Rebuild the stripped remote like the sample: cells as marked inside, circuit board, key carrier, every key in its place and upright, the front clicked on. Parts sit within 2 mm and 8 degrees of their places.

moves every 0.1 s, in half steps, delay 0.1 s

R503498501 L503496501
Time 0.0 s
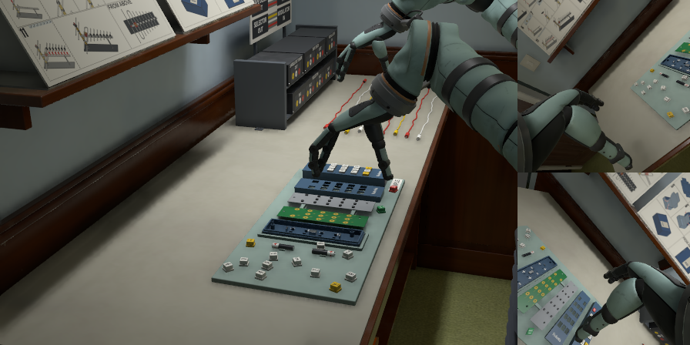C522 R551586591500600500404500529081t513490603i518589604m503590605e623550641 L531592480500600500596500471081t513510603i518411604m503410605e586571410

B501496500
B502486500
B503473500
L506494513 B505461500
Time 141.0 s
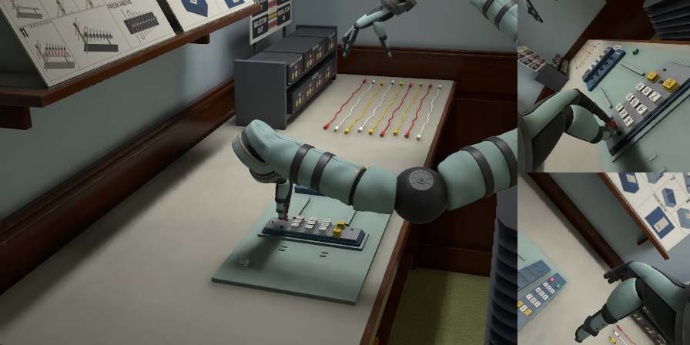C522 R560586646500600500404500529081t513490603i518589604m503590605e632550696 L508645559502600504467505406003t512471605i513450606m505463556e563612508

hold
hold
L504504500498498501500
L504512500
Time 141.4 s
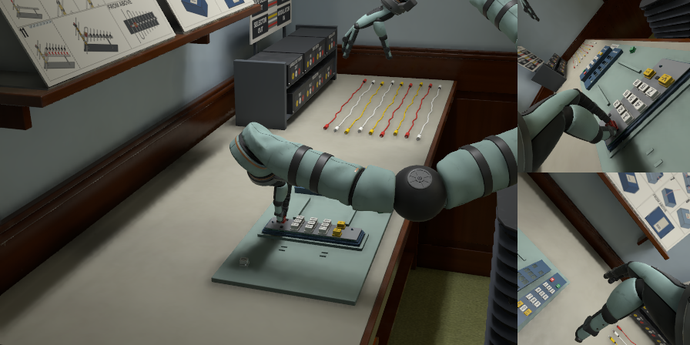C522 R560586646500600500404500529081t513490603i518589604m503590605e632550695 L508645559501600503467504406003t512471605i513450606m505463556e563612508

L503512501500498500500
L502510499
hold
hold
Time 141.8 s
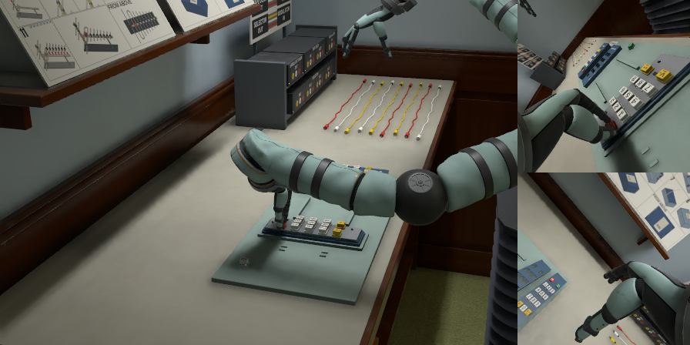C522 R560586646500600500404500529081t513490603i518589604m503590605e632550696 L508649558502600503468503405002t512471605i513450606m505463556e563614508

hold
L503498501
hold
Lt502492498
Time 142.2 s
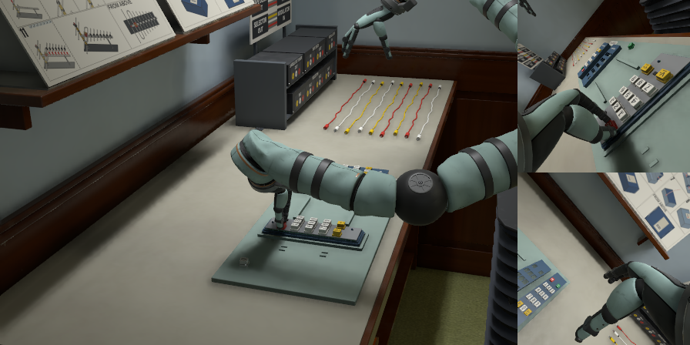C522 R560586646500600500404500529081t513490603i518589604m503590605e632550696 L508649559501600503468503405002t512472605i513450606m505463556e563614508

hold
hold
hold
hold
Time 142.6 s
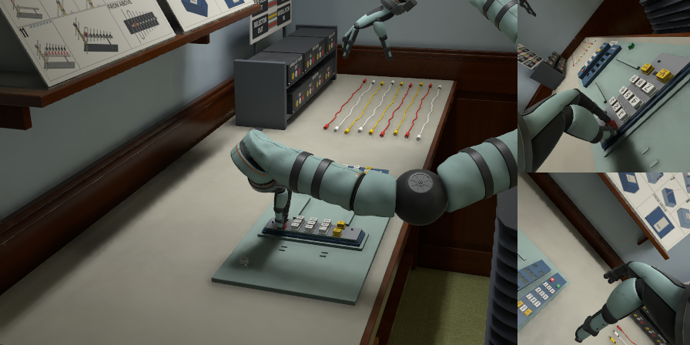C522 R560586646500600500404500529081t513490603i518589604m503590605e632550695 L508649559501600503468503405003t513472605i513451606m505463556e563614508

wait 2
Lt501496499i501504499
Lt500499500i500501500
Lt500501500i500499500
L502496499t500502500i500498500
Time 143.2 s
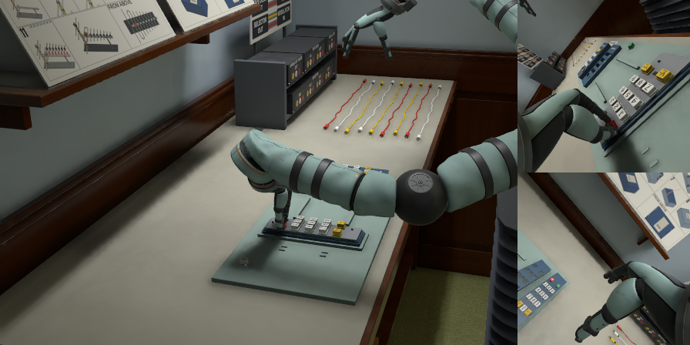C522 R560586646500600500404500529081t513490603i518589604m503590605e632550695 L508649559501600503468503405004t513472605i513450606m505463556e563614508

L502488499t500502500i500498500
L504478500t500503500i499497500
L503470496501494502500t500505499i499494499m500500502
L498468492500484500500t500503499i499495499
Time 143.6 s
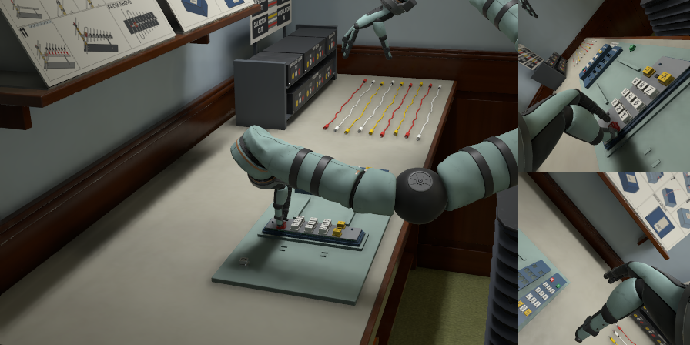C522 R560586646500600500404500529081t513490603i518589604m503590605e632550695 L508646558501600503469503405008t513475605i513447606m505463556e563613507

L490478478500464500500i500497499m500499503
L482490467500444500500m500500502
L478496459500434500500m500500502
L476496456501428502500i500501500m500500502
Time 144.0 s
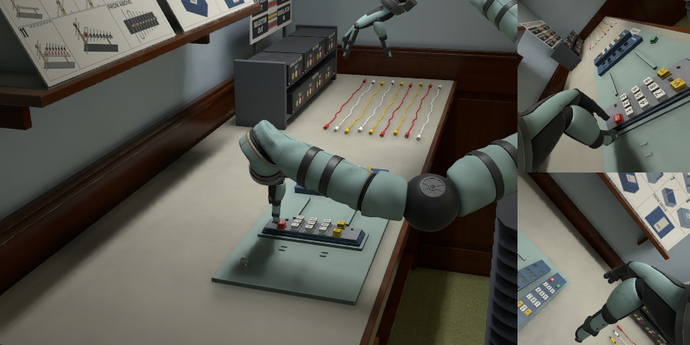C522 R560586646500600500404500529081t513490603i518589604m503590605e632550696 L504643553500600503500503400012t513477604i513444605m505463559e565613500

L475496457501426502500
L476496459501428502500
L476496459500428500500m500500501
L477496458500428500500
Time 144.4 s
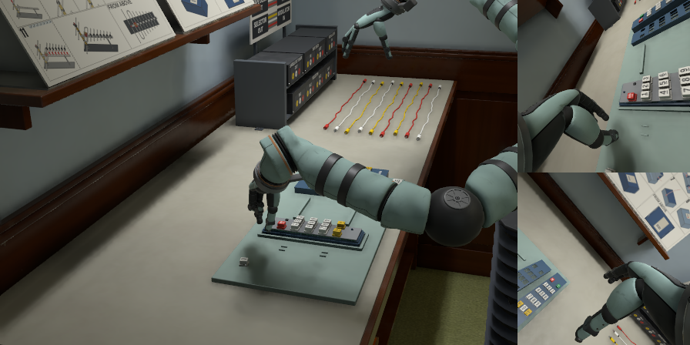C522 R560586646500600500404500529081t513490603i518589604m503590605e632550696 L498642544498600502553503416012t513477604i513444605m505462561e572614488

L477496458501426502500
L476496460501428502500m500501501e506498490
L477496462500432500500
L479498466500438500500
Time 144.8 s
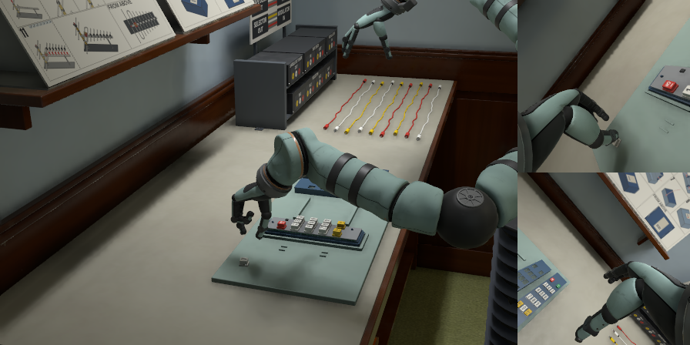C522 R560586646500600500404500529081t513490603i518589604m503590605e632550696 L492642534497600502590503456011t513477604i513444605m505463562e575612483

L486508476498456501500
L495522489498476501500
L500530496
L504532498
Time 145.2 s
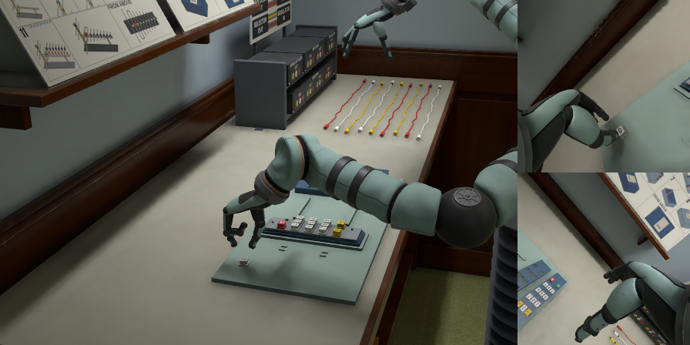C522 R560586646500600500404500529081t513490603i518589604m503590605e632550695 L489647530497600501599503483011t513477604i513444605m505464562e575613483

L503530501
L503526501
L503514501
hold
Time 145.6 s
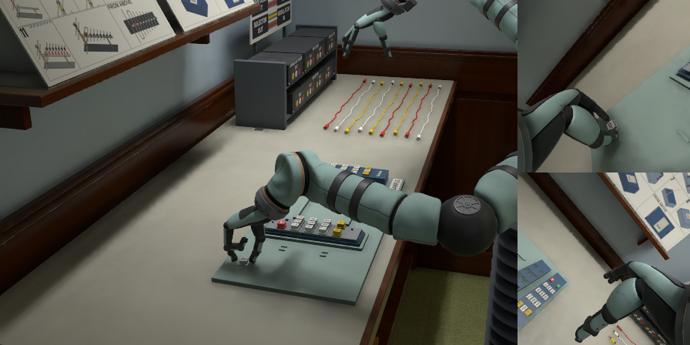C522 R560586646500600500404500529081t513490603i518589604m503590605e632550695 L489653530497600501598503483011t513477604i513444605m505464562e575615484

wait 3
Lt500498500i500502500
Lt500496500i500505500
Lt500496500
Lt500496500i500505500
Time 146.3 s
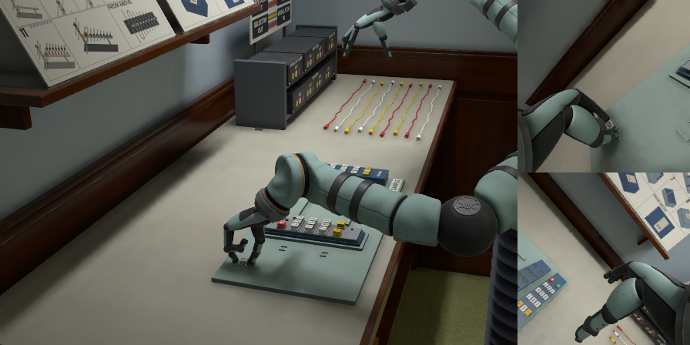C522 R560586646500600500404500529081t513490603i518589604m503590605e632550696 L489653530497600501598503483006t513474604i513448605m505464562e575616484

Lt500496500i501505500
Lt500501500i500501500
Lt500496499i501505498m500500499
Lm500500497
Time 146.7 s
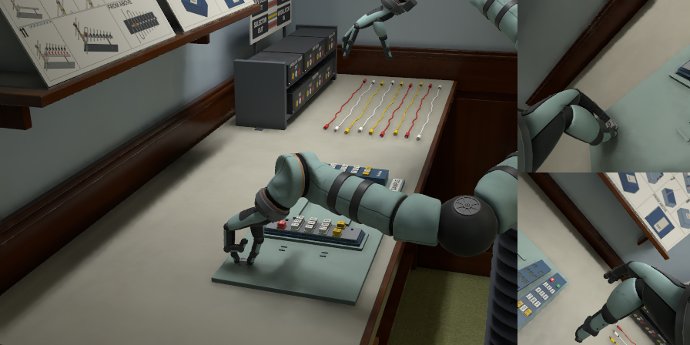C522 R560586646500600500404500529081t513490603i518589604m503590605e632550696 L489653530497600501598503483005t513474605i513449606m505464562e575616484

L503492501t501493498i501506498
L503474501m500500497
L508454503m500500497
L532446516500502500500
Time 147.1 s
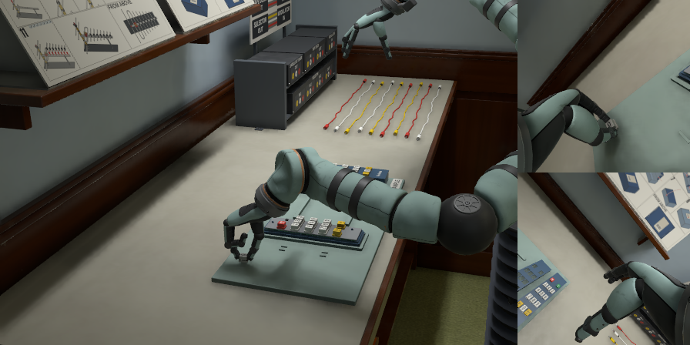C522 R560586646500600500404500529081t513490603i518589604m503590605e632550695 L489650530497600501598503483004t513473604i513450605m505463559e575615484

L562452532500506500500m500500498
L589470546500510500500
L606488553500512500500
L612496557499512498500
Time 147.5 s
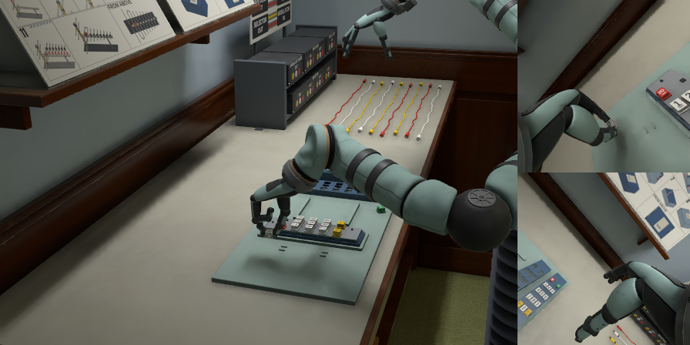C522 R560586646500600500404500529081t513490603i518589604m503590605e632550695 L507642539495600501597505477004t513473604i513450605m506463557e580610476

L612498557501512497500
L608498554501512497500
L599500550501510497500
L571510537501508497500
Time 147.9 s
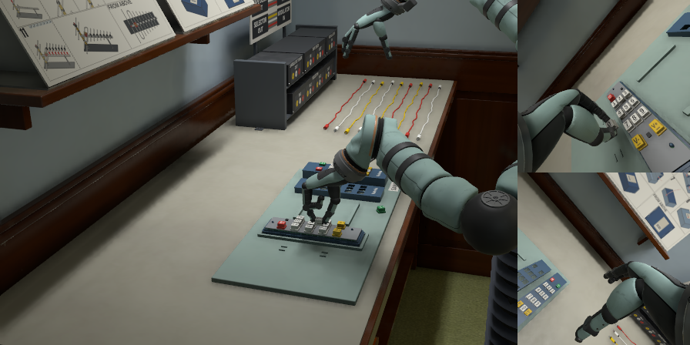C522 R560586646500600500404500529081t513490603i518589604m503590605e632550695 L528642549496600501595505470004t513473604i513450605m506463557e582610474

L542518522
L518514509
L506502504
hold
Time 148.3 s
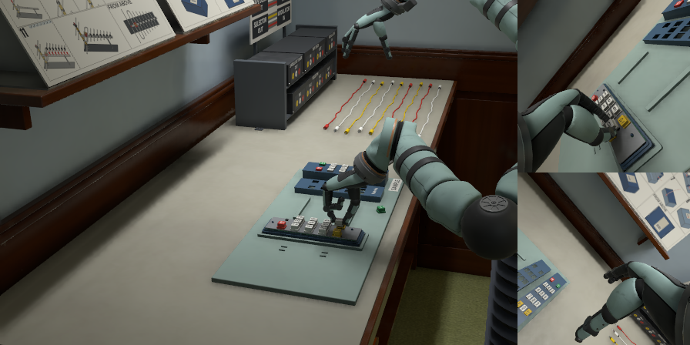C522 R560586646500600500404500529081t513490603i518589604m503590605e632550695 L535645553497600501594504467004t513473604i513450605m506463557e582612474

hold
L502506499
L502514499
L502514499
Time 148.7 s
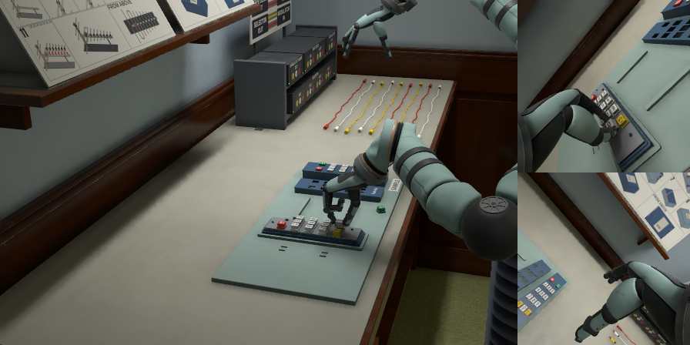C522 R560586646500600500404500529081t513490603i518589604m503590605e632550695 L535646553497600501594504467004t513473604i513450605m506463557e583612474

L502510499
L503506501
L503500501
hold
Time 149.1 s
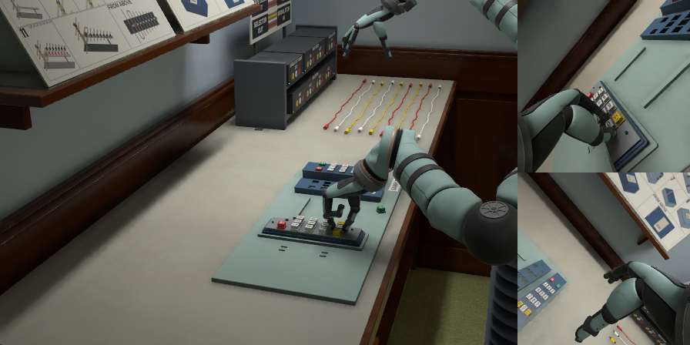C522 R560586646500600500404500529081t513490603i518589604m503590605e632550695 L535649553497600501594503467003t513472604i513450605m506463557e583614474

hold
hold
Lt500496499i500504499m500500499
L503498501t500499500i500501500
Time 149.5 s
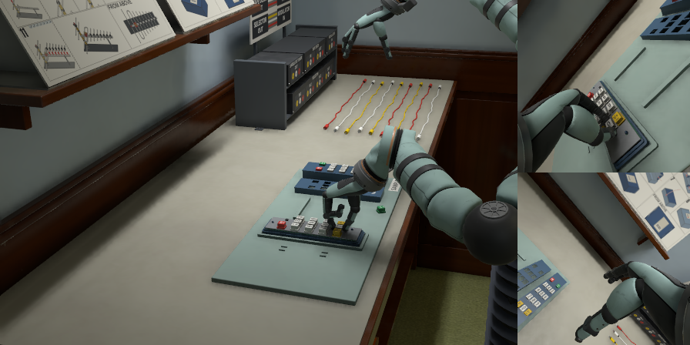C522 R560586646500600500404500529081t513490603i518589604m503590605e632550695 L535649553497600501594503467003t513472604i513450605m506463557e583614474

Lt500501500i500499500m500500501
L502494499t500502500i500499500m500500501
L504488498t500502500i500498500
L504480500t500503500i500498500
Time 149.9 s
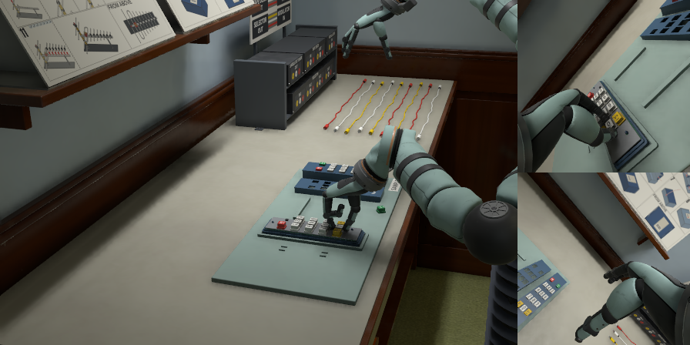C522 R560586646500600500404500529081t513490603i518589604m503590605e632550695 L535648553497600501594503467006t513474604i513448606m506463557e583613474

L507470505500504500500i500498500
L512464512500510500500i500497500m500500502
L526476530500528500500m500501503
L540488550500546500500m500500504
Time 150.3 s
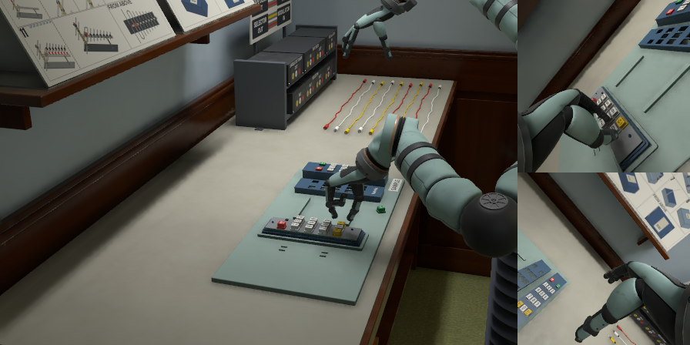C522 R560586646500600500404500529081t513490603i518589604m503590605e632550695 L537643555497600502592503461010t513477604i513446606m506463558e582611474

L553496563500560500500m500500503
L560496573500568500500e483528530
L563496576500572500500m500500501e479530539
L563496576502572499500e475528545
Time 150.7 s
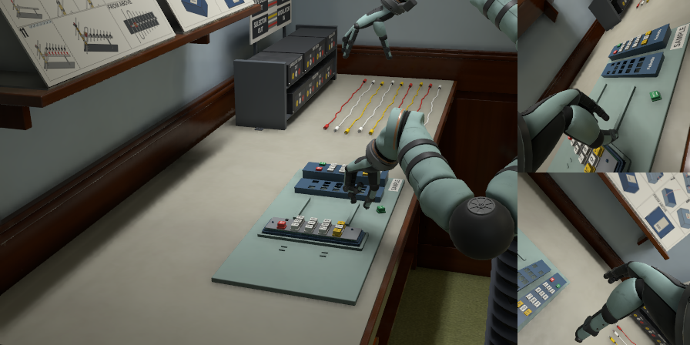C522 R560586646500600500404500529081t513490603i518589604m503590605e632550695 L549642569497600502565503424010t513477604i513445606m506464561e579614478

L555496569502564499500
L546500558502554499500m500500501
L532510538502536499500
L518520518500518500500
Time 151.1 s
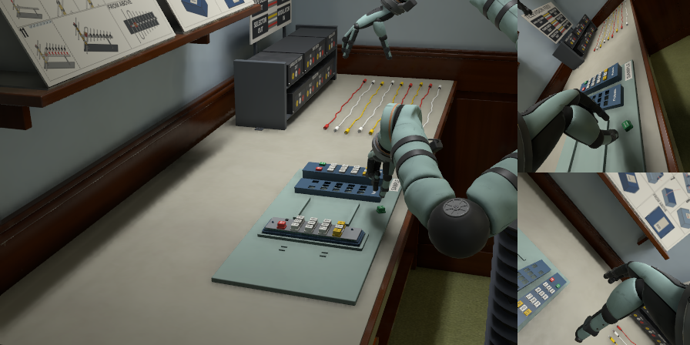C522 R560586646500600500404500529081t513490603i518589604m503590605e632550695 L560644584499600503523504403010t513477604i513445606m506464562e574620489

L510528506
L504534500
L502532499
L502526499
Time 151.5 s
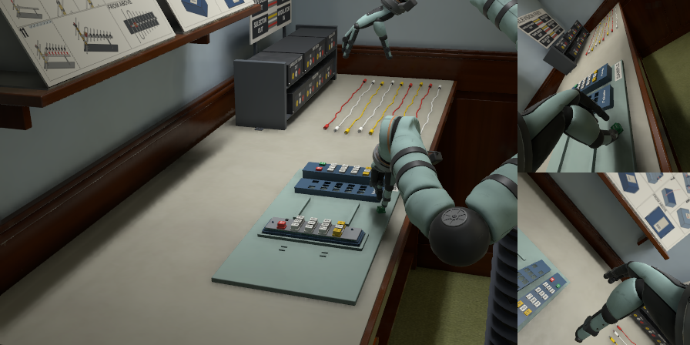C522 R560586646500600500404500529081t513490603i518589604m503590605e632550695 L561650584499600503521503402010t513477604i513445606m506464562e575623490

L500514500
L500502500500500500500
hold
hold
Lt500498501i500504500
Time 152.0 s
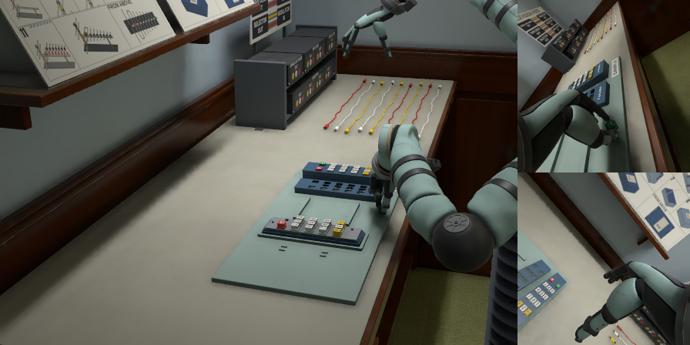C522 R560586646500600500404500529081t513490603i518589604m503590605e632550695 L561653584499600503521503402010t513477604i513445606m506464562e577626490

Lt500496500i500506500
Lt500495500i500506500
Lt500494500i500506500
Li501506500
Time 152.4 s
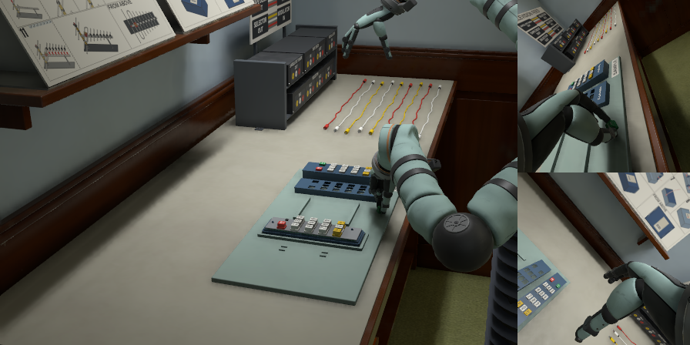C522 R560586646500600500404500529081t513490603i518589604m503590605e632550695 L561653584499600503521503402004t513473605i513450606m506464562e577626490

Lt500497499i501505498
L503494501t500495498i501507497m500500498
L502476499i501506497m500500497
L496454497500502500500t501491498i501508498
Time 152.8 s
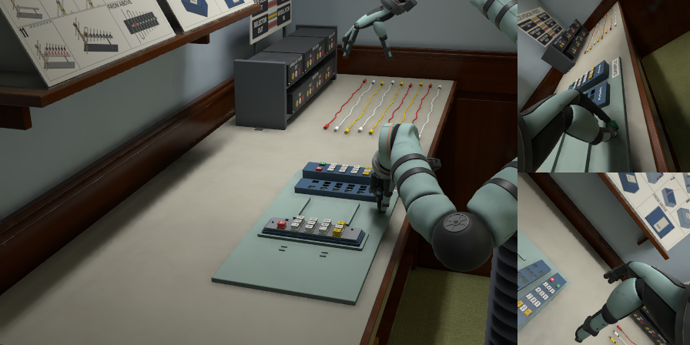C522 R560586646500600500404500529081t513490603i518589604m503590605e632550695 L561652584499600503521503402003t512473605i513452605m506464562e576625490

L467448487500510500500m500500497e484470499
L435454476500520500500e487472500
L406472466500530500500e487478504
L387488459500534500500m500500498e483486519
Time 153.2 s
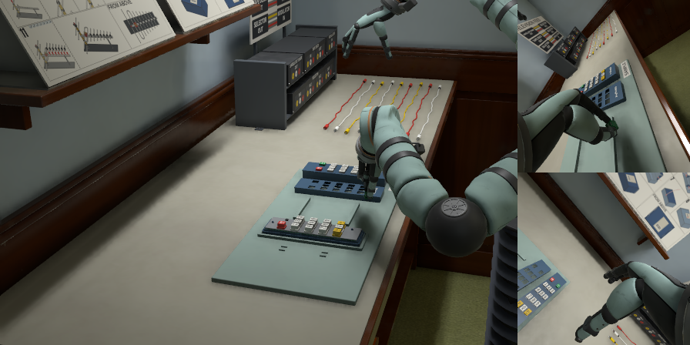C522 R560586646500600500404500529081t513490603i518589604m503590605e632550695 L551642581499600503510503401003t513472605i513451606m506464558e573619489

L383496456500536500500e475490536
L383498456500536500500
L389498458499534503500
L400500464499530503500
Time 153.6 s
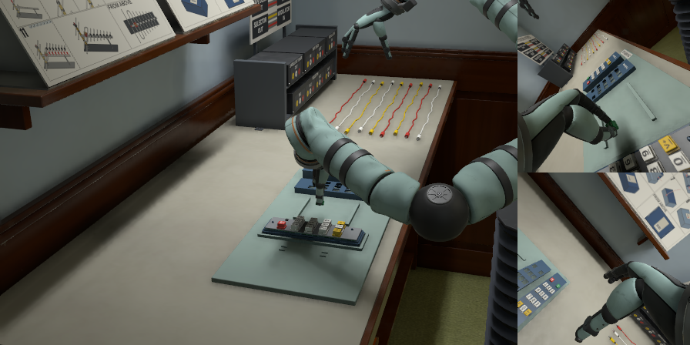C522 R560586646500600500404500529081t513490603i518589604m503590605e632549695 L524642571502600504482504402003t513472605i513451606m506463557e568615496

L432510475499522503500
L464516486497512504500
L486512494
hold
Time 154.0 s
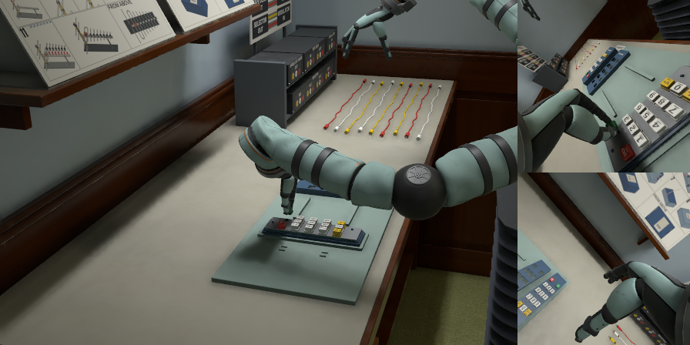C522 R560586646500600500404500529081t513490603i518589604m503590605e632549695 L511645567502600504468504405003t513472605i513451606m506463557e562612508

L502498499498500501500
hold
hold
L503504501499502503500
